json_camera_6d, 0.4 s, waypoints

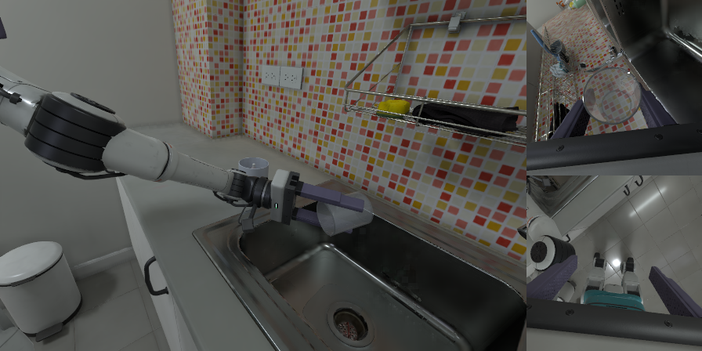R -220 -86 114, -5 90 43, -14 42 -90, 128. L 178 83 479, 94 24 -23, 1 68 73, 69. Camera 537, 5 -90 -43
{"right": {"position": [-0.220, -0.086, 0.114], "rotation": [0.990, 0.103, -0.102, -0.136, 0.422, -0.896], "gripper": 0.128}, "left": {"position": [0.178, 0.083, 0.479], "rotation": [-0.332, 0.696, -0.637, 0.011, 0.678, 0.735], "gripper": 0.069}}

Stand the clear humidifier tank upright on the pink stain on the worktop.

{"right": {"position": [-0.220, -0.087, 0.113], "rotation": [0.990, 0.102, -0.101, -0.135, 0.422, -0.896], "gripper": 0.128}, "left": {"position": [0.108, 0.071, 0.496], "rotation": [-0.348, 0.069, -0.935, -0.356, 0.913, 0.200], "gripper": 0.064}}
